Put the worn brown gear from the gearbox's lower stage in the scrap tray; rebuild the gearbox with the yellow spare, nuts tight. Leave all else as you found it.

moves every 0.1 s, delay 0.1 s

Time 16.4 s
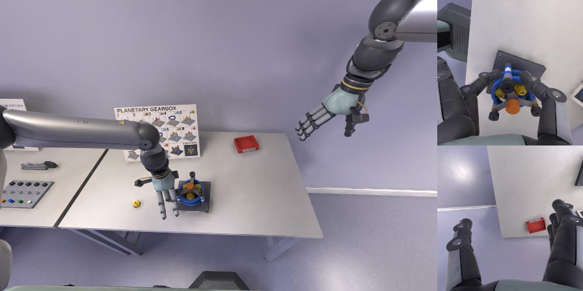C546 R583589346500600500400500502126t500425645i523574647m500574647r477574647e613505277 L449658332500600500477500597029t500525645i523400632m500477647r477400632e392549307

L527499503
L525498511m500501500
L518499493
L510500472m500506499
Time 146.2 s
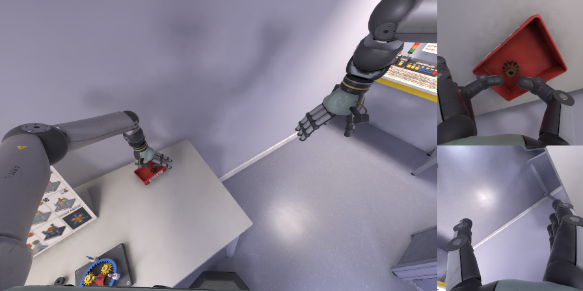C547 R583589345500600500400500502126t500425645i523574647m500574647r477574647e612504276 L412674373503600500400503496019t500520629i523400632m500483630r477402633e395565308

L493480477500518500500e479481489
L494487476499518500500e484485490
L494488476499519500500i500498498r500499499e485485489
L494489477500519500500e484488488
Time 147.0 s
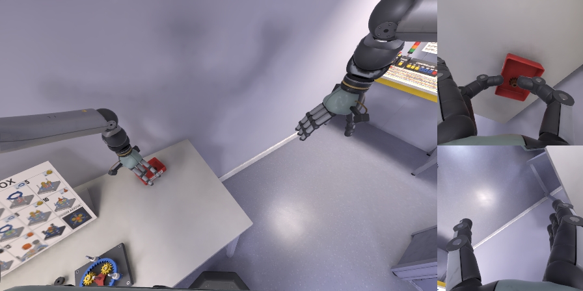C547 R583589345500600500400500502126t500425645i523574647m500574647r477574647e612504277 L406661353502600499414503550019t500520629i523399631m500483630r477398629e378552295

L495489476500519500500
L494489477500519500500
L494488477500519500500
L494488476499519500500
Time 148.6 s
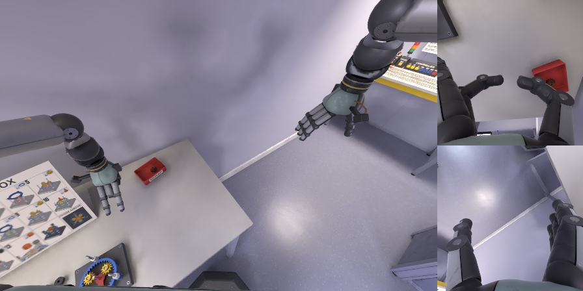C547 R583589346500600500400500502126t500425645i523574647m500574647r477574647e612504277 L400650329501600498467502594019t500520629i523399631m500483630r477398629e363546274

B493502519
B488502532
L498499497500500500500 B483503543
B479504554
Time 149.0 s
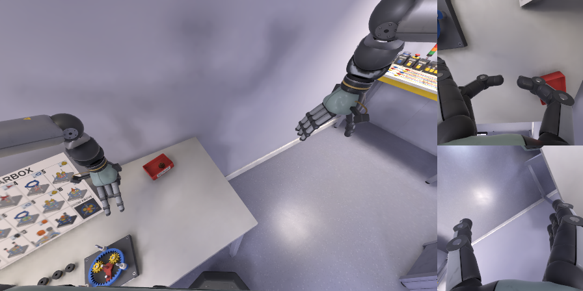C547 R583589345500600500400500502126t500425645i523574647m500574647r477574647e612504276 L400650328501600497467503594019t500520629i523399631m500483630r477398629e363546273

B475505564
B473505570
B472505573
B472505574
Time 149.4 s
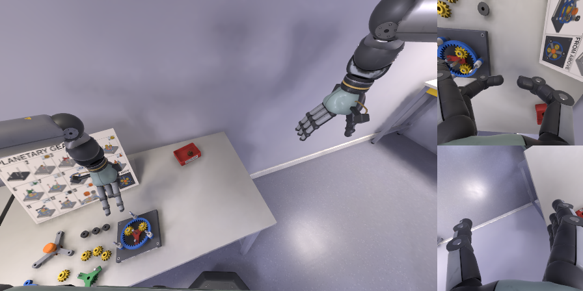C547 R583589345500600500400500502126t500425645i523574647m500574647r477574647e613504277 L400650329501600498467503594019t500520629i523399631m500483630r477398629e364546274

B471505574
B473505570
B475504565
B478504557
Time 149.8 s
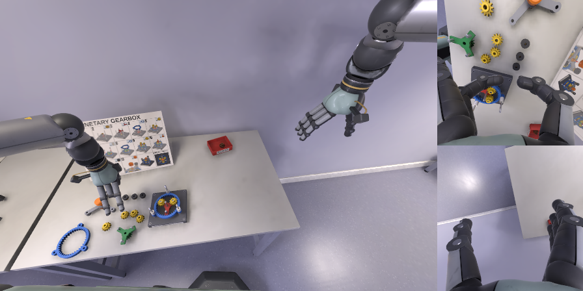C546 R583589346500600500400500502126t500425645i523574647m500574647r477574647e613504277 L400650329501600498467503594019t500520629i523399631m500483630r477398629e364546275

B482503547
B487503536
B492502522
B497501509
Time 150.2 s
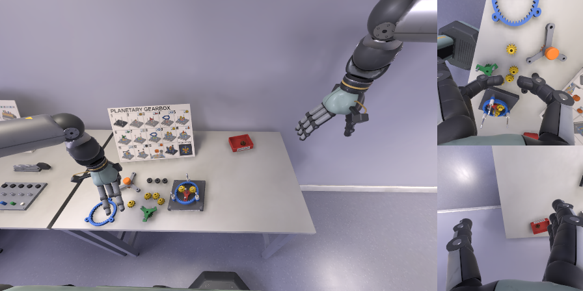C546 R583589346500600500400500502126t500425645i523574647m500574647r477574647e613504278 L400650329501600498467503594019t500520629i523399631m500483630r477398629e364547275

hold
hold
hold
hold
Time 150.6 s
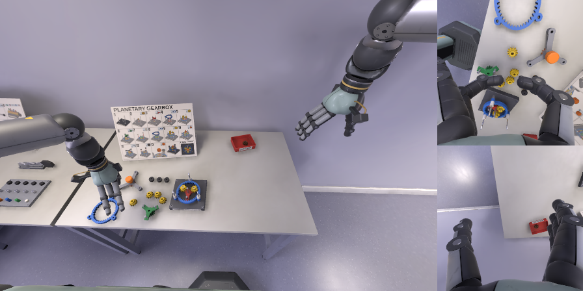C547 R583589346500600500400500502126t500425645i523574647m500574647r477574647e612504277 L400650329501600497467503594019t500520629i523399631m500483630r477398629e363546274

hold
hold
hold
hold
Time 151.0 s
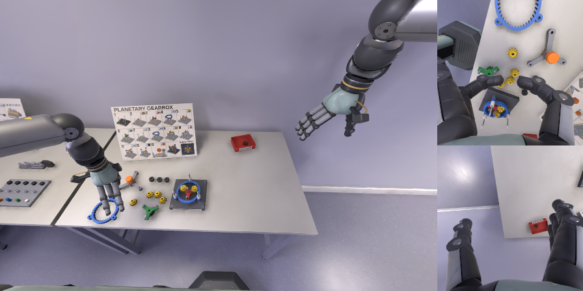C546 R583589346500600500400500502126t500425645i523574647m500574647r477574647e613504277 L400650329501600498467503594019t500520629i523399631m500483630r477398629e364546275

L501512500
L501526500e503516508
L500540500e504526511
L500547500e506526515
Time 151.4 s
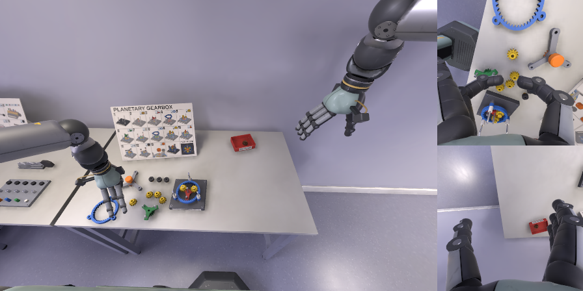C547 R583589346500600500400500502126t500425645i523574647m500574647r477574647e612504277 L400661329501600497467503594019t500520629i523399631m500483630r477398629e364553277

L500542500
L500531499
L501515499
hold
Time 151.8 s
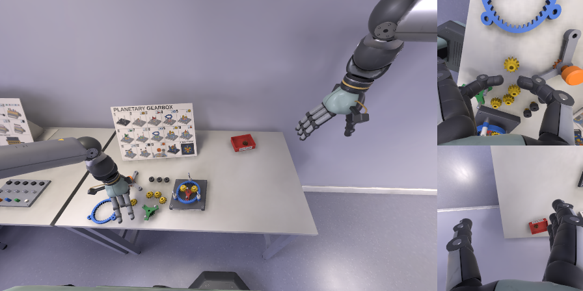C547 R583589346500600500400500502126t500425645i523574647m500574647r477574647e612504277 L400675329501600497467503594019t500520629i523399631m500483630r477398629e367559281

hold
hold
L500510501500504500500
L500521502500507500500
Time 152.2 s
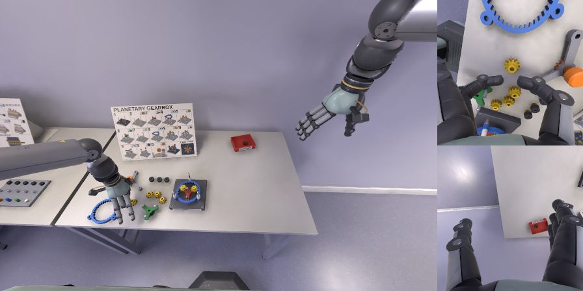C546 R583589346500600500400500502126t500425645i523574647m500574647r477574647e612504277 L400676330501600497469503595019t500520629i523399631m500483630r477398629e367559282

L500525501
L500520500e505514505
L501511498e502511501
L500503498e502506502
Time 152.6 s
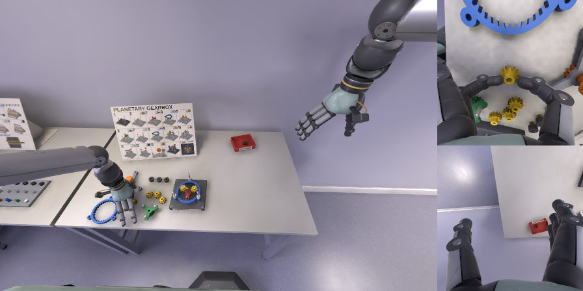C547 R583589346500600500400500502126t500425645i523574647m500574647r477574647e612504277 L400685330501600497473503596019t500519628i523399631m500483630r477398629e369564284

hold
hold
Lt500498500i500498498m500501500
Lt500495500m500504500
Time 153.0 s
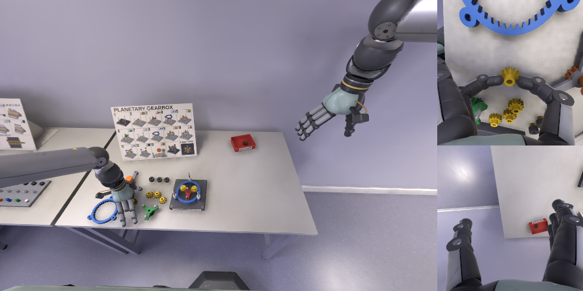C547 R583589346500600500400500502126t500425645i523574647m500574647r477574647e612504277 L400685330501600497473503596019t500519629i523400631m500483630r477398629e369565284

L501500499
Lm500502500
Lt500501500
Lt500499499i500499499m500505497r500503503
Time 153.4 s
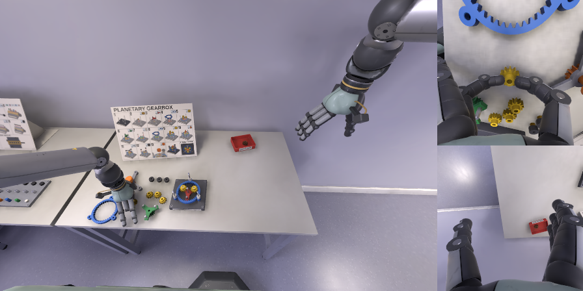C547 R583589346500600500400500502126t500425645i523574647m500574647r477574647e612504277 L400685330501600497473503596013t500516628i523400632m500485630r477398629e369565284

Lt500497498i500503502m500509496r500506505
L500500499i500506505m500509495r500506505
Lt500495498i500506505m500509496r500506505
Li500504503r500506505
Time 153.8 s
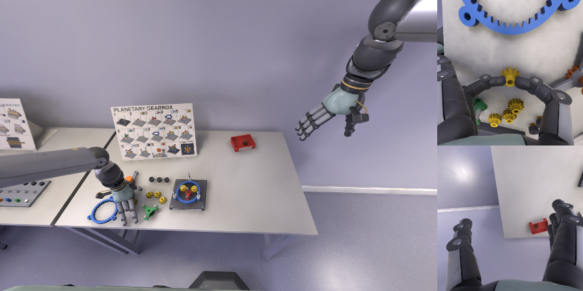C547 R583589346500600500400500502126t500425645i523574647m500574647r477574647e612504277 L400686330501600497473503596011t500516628i523407637m500487629r477403634e369565284

Li500504502r500507505
Lt500494498i500503502r500507505
Li500503502r500506504
Li500506503m500509496r500506504
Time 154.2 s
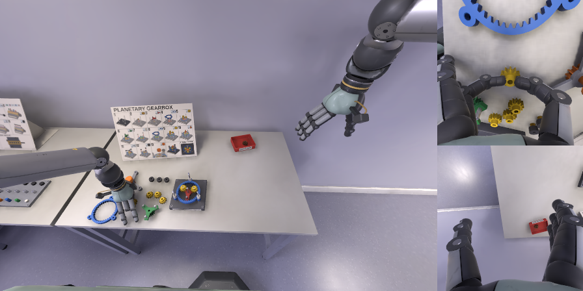C547 R583589346500600500400500502126t500425645i523574647m500574647r477574647e612504277 L400686330501600497473503596011t500515628i523410639m500487630r477411640e369565284

Li500504502
L500498499
L500489499i500504502r500501500
L501478499
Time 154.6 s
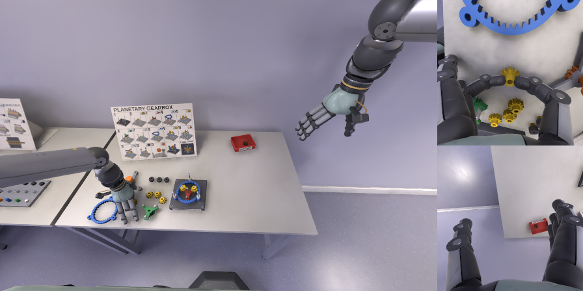C547 R583589346500600500400500502126t500425645i523574647m500574647r477574647e612504277 L400684330501600497473503596011t500515628i523415642m500486630r477415643e369564283

L508466499500499500500i500505503
L516458499500497500500i500504502r500503501
L529463500500493500500r500504502
L540472500500491501500
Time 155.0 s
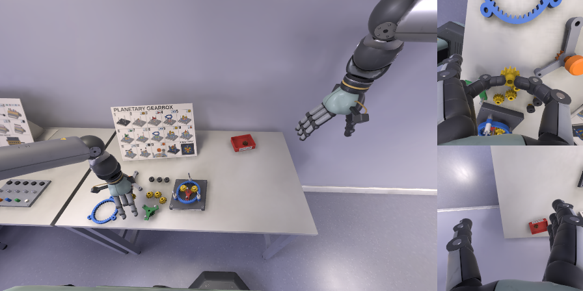C546 R583589346500600500400500502126t500425645i523574647m500574647r477574647e613504277 L407669330501600498467502595011t500515628i523420645m500486630r477418643e367559281

L547478500499489501500i500501500r500505502
L548481500499489500500e519494526
L549482500500489500500e521492525
L548482500500488500500
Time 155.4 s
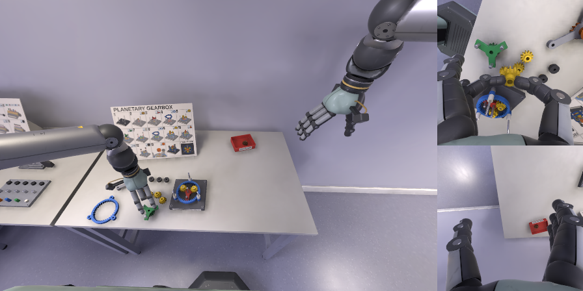C547 R583589346500600500400500502126t500425645i523574647m500574647r477574647e612504277 L427660330501600498453502588011t500515628i523422645m500486630r477422645e374556291

L549485499500488500500
L549489499500488500500
L550493500500488499500
Re497500503 L548497500500489499500e536496527
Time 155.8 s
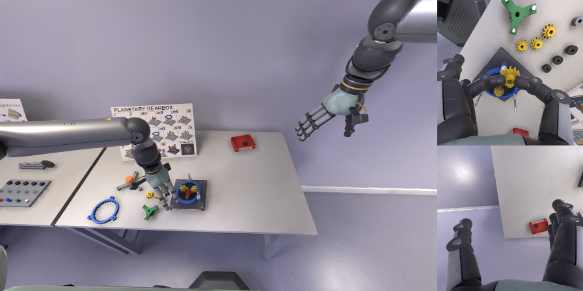C547 R583589346500600500400500502126t500425645i523574647m500574647r477574647e612504277 L448655331501600498437502578011t500515628i523422645m500486630r477423645e386557302

L542500500500490500500e536491525
L532504500500492500500e528498519
L520514499500495499500e519509512
L509523499
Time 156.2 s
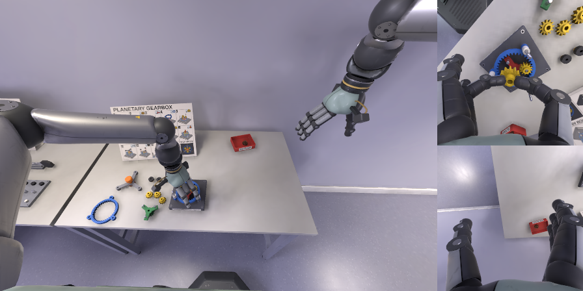C547 R583589345500600500400500502126t500425645i523574647m500574647r477574647e612504277 L463658331502600498428502570011t500515628i523422645m500486630r477423645e398555311

L502526498
L499523499500500500500
L499512500
hold
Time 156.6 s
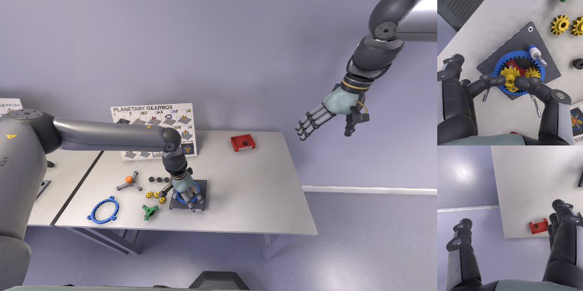C547 R583589345500600500400500502126t500425645i523574647m500574647r477574647e612504277 L464667331502600497428503569011t500515628i523422645m500486630r477423645e401561311

L500499499
hold
hold
hold
hold
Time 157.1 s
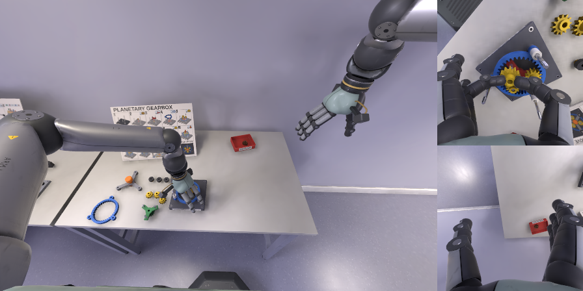C547 R583589345500600500400500502126t500425645i523574647m500574647r477574647e612504277 L464667331502600498428503570011t500515628i523422645m500486630r477423645e401561311

hold
L499499499
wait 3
L499500499500501500500
L498502498500503500500
L498504498500504500500
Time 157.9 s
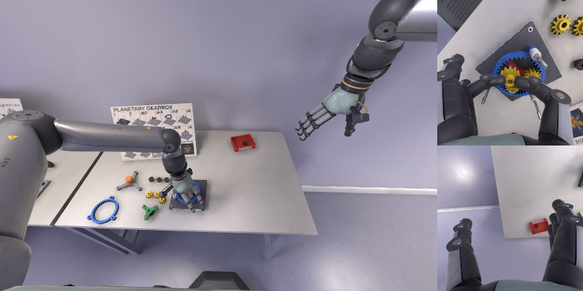C547 R583589345500600500400500502126t500425645i523574647m500574647r477574647e612504277 L463667331502600498429503570011t500515628i523422645m500486630r477423645e400561311

L499504499
L500505499
L500505498
L499505498
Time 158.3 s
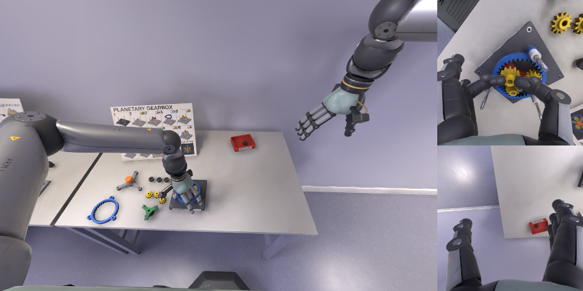C547 R583589345500600500400500502126t500425645i523574647m500574647r477574647e612504277 L463670331502600498431503572011t500515628i523422645m500486630r477423645e401563311

L499505499
L499505499
L499505499
L500505499
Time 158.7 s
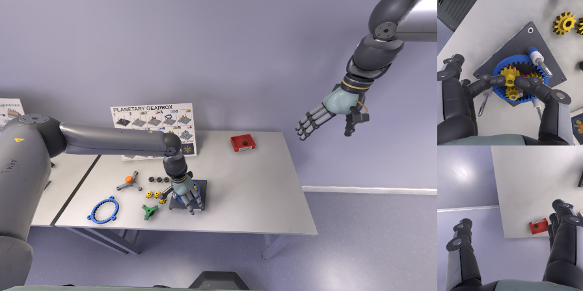C547 R583589345500600500400500502126t500425645i523574647m500574647r477574647e612504277 L463672331502600497431503572011t500515628i523422645m500486630r477423645e401564311

L500505499
L500505499
L500505499
L499505499
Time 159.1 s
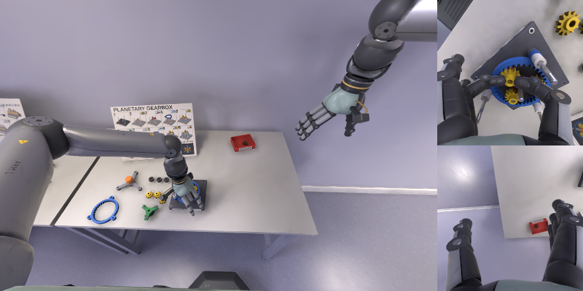C547 R583589345500600500400500502126t500425645i523574647m500574647r477574647e612504277 L463675331502600498431503572011t500515628i523422645m500486630r477423645e402566312

hold
hold
hold
Lt500496498i500501500m500508496
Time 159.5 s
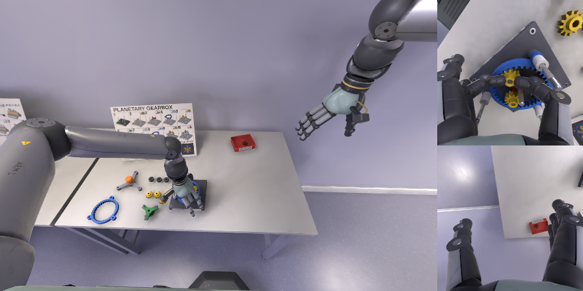C547 R583589345500600500400500502126t500425645i523574647m500574647r477574647e612504277 L463676331502600498431503572011t500515628i523422645m500486630r477423645e402566311

Lt500499499m500503499
Lt500501500i500499500m500500501
Li500499500m500499500
Lt500501500
Lt500501500m500499500
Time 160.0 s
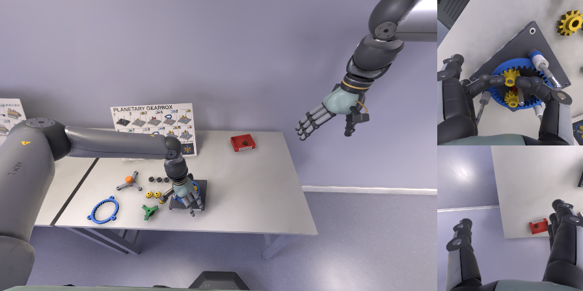C547 R583589345500600500400500502126t500425645i523574647m500574647r477574647e612504277 L463676331502600498431503572013t500516628i523421645m500485630r477423645e402566311

Lt500503500m500497500
hold
Lt500503500
Lm500498500
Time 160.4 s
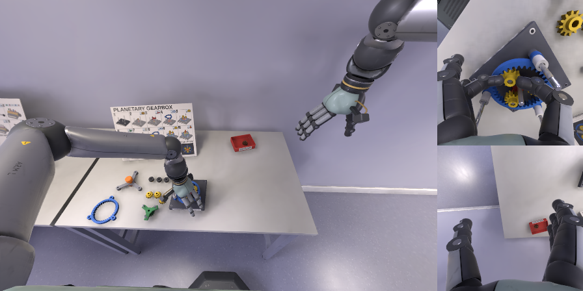C547 R583589345500600500400500502126t500425645i523574647m500574647r477574647e612504277 L463676331502600498431503572018t500519628i523421645m500483630r477423645e402566311

L500499499t500501500
L500490499
L500477499t500499500
L500464499t500500501i500489494r500488494e496479500
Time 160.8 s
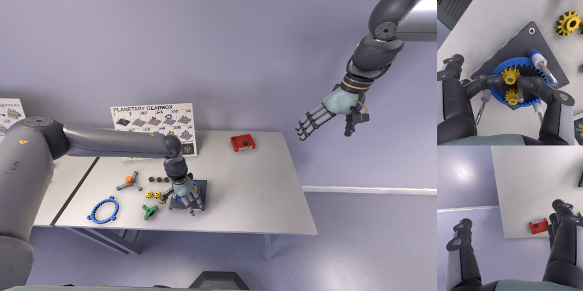C547 R583589345500600500400500502126t500425645i523574647m500574647r477574647e612504277 L463671331502600498431503572020t500519628i523421645m500482630r477423645e401564311

L500457498i500486492r500486492e496474500
L500459499i500486492r500483490e496475499
L500470499i500487491r500485490
L500484499i500489492r500488492
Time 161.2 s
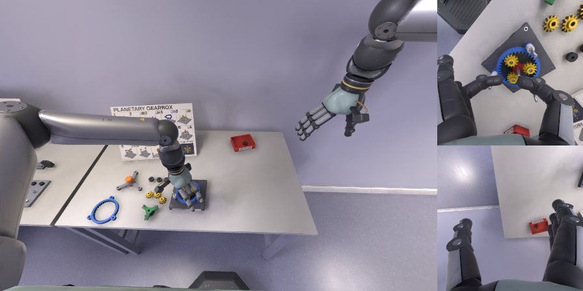C547 R583589346500600500400500502126t500425645i523574647m500574647r477574647e612504277 L463655331502600498431503572020t500520629i523406636m500482630r477405635e398554311

Li500492493r500493494
Li500495496
Lr500497497
L499499499
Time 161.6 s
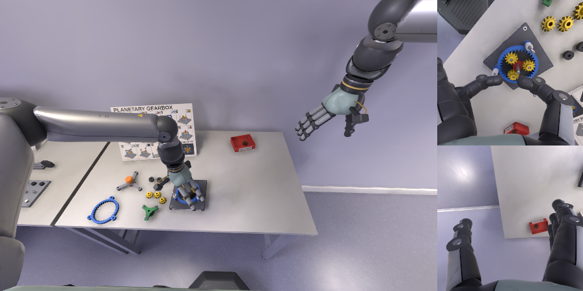C547 R583589345500600500400500502126t500425645i523574647m500574647r477574647e612504277 L463654331502600498431503572020t500520629i523397629m500482630r477401632e398553310

Lt500505506m500495506r500496496
Lt500521516m500479515r500496496
Lt500539518m500459517
Lt500548511m500453510
Lt500539503m500467503r500496496
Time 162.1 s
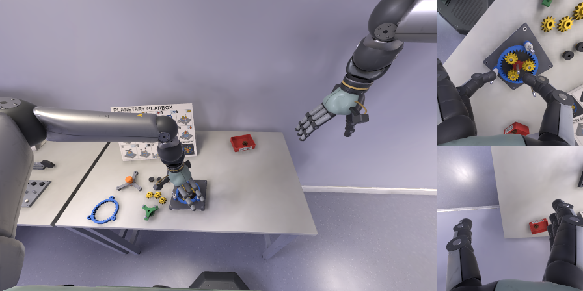C547 R583589345500600500400500502126t500425645i523574647m500574647r477574647e612504277 L463654331502600498431503572071t500543646i523397629m500454647r477401632e398553310

Lt500525497m500480498
hold
Lm500496499
Lt500500499m500501500r500496497
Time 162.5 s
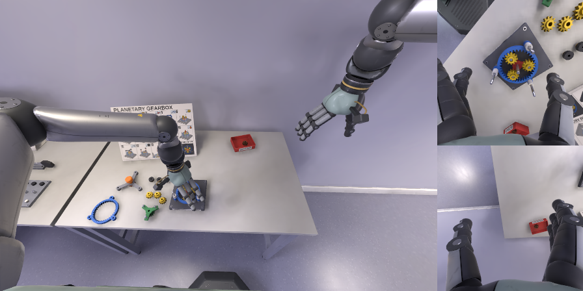C547 R583589345500600500400500502126t500425645i523574647m500574647r477574647e612504277 L463654331502600498431503572126t500575645i523398629m500426647r477401632e398553310

L497498498500501500500t500496500m500505500
L495496497500503500500t500493500m500509500
L489496494500506500500t500490500m500510500
L483498492500509500500t500489500m500510500
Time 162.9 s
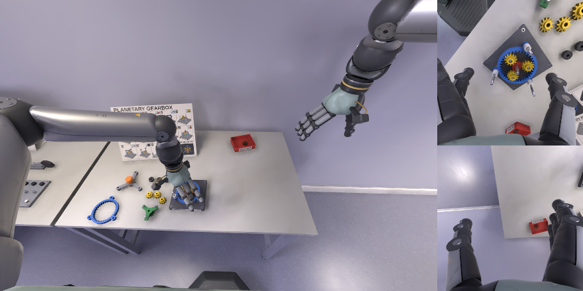C547 R583589345500600500400500502126t500425645i523574647m500574647r477574647e612504277 L461653330501600498435503576115t500568645i523398629m500435647r477398629e396552309

L480499491500511500500t500491500m500510500
L479499491500512500500t500493500m500511500
L478500491500512500500t500494500m500511500
L479500492500512500500t500494500m500511500
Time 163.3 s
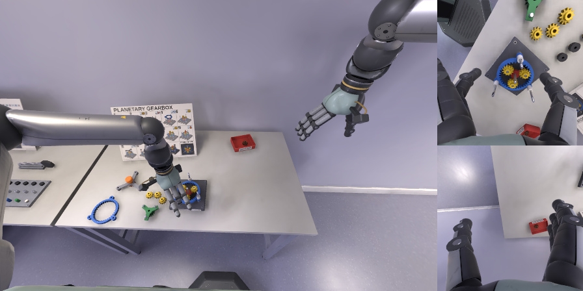C547 R583589345500600500400500502126t500425645i523574647m500574647r477574647e612504277 L452653326501600497449503586093t500559646i523398629m500448647r477397629e389552304

L479501491500512500500t500493499m500511499
L479503491500512500500t500492499m500511499
L479506490500513500500t500492500m500504500
L479509491500512500500t500492500m500505500
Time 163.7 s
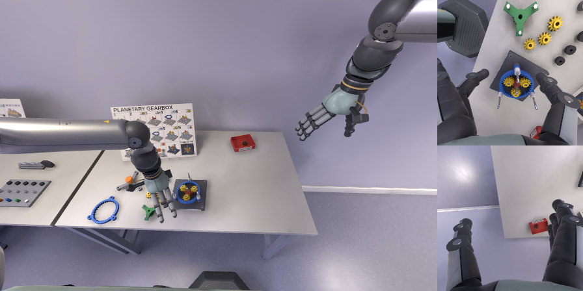C547 R583589346500600500400500502126t500425645i523574647m500574647r477574647e612504277 L443655323501600497466503594074t500551645i523398629m500459646r477397629e381552298

L479512491500512500500t500491500
L479513491500512500500t500491500
L479514491500512500500t500501500m500504500r500501501e490503489
L479514490500512500500t500501500m500501500r500500499
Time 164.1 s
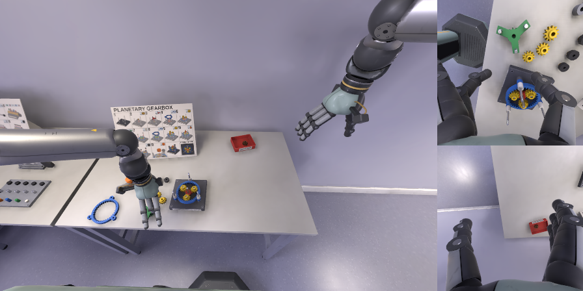C547 R583589346500600500400500502126t500425645i523574647m500574647r477574647e612504277 L434661319500600497484503599063t500543645i523398629m500462646r477397629e376554293

L480514491501512500500t500498500r500500499
L481514491501512500500t500499500m500501500r500500499
L481513492500511500500t500494499i500501501m500507499r500501501
L485509494500508500500t500498500i500500499m500499500r500499500
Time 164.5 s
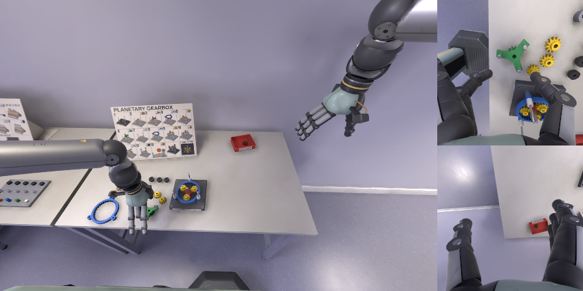C547 R583589346500600500400500502126t500425645i523574647m500574647r477574647e612504277 L425667316500600497502503600061t500543645i523398629m500464646r477398629e371556287

L492505496500504500500t500499500m500499500
L498501498t500498500m500496501
Li500496496
L500499499i500496496
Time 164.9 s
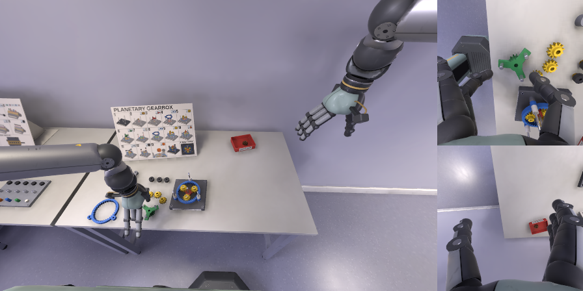C547 R583589346500600500400500502126t500425645i523574647m500574647r477574647e612504277 L423668315500600497505503600060t500541645i523401632m500463647r477397629e370557285

L500501499i500496496m500499500
L500510499i500496496
L501521498i500496496
L501526498i500496496
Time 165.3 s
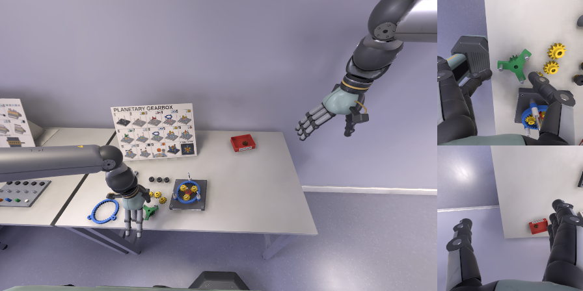C547 R583589346500600500400500502126t500425645i523574647m500574647r477574647e612504277 L423673315500600497505503600060t500540645i523401632m500462647r477397629e371559286

L500523499
L500514499
hold
Li500496496
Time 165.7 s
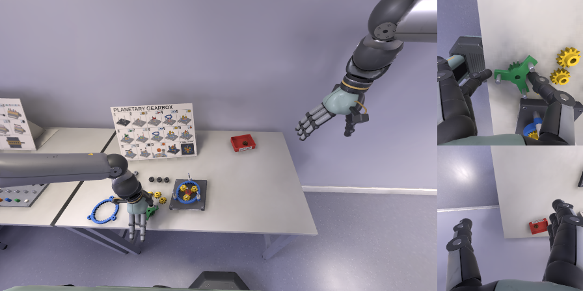C547 R583589346500600500400500502126t500425645i523574647m500574647r477574647e612504277 L423680315500600497505503600060t500540645i523401633m500462647r477397629e372563288

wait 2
Li500496496
hold
L501499500
Li500496496
